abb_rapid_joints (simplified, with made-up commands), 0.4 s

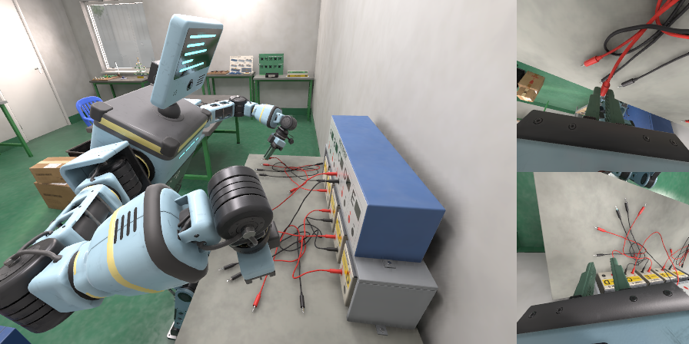R joints 133 73 -81 91 113 -103 2, 475 -429 1066, 3 34 -94, -38 88 30, 28. L joints 116 67 -97 94 115 -103 -131, 401 392 874, -52 -23 -82, 38 -93 1, 11. Torso joints 378. Base. Camera 529 -728 1444, -13 85 -51, 99 14 -3
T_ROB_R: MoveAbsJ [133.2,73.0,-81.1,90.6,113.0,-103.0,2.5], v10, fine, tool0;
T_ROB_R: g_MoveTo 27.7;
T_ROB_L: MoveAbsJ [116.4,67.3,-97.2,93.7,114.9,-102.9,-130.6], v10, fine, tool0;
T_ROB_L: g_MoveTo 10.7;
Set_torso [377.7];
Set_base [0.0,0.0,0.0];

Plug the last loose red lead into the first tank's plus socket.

T_ROB_R: MoveAbsJ [133.3,73.0,-81.1,90.6,113.0,-103.1,2.5], v10, fine, tool0;
T_ROB_L: MoveAbsJ [117.5,70.1,-96.0,91.6,124.1,-90.0,-104.7], v150, fine, tool0;
T_ROB_L: g_MoveTo 0.0;
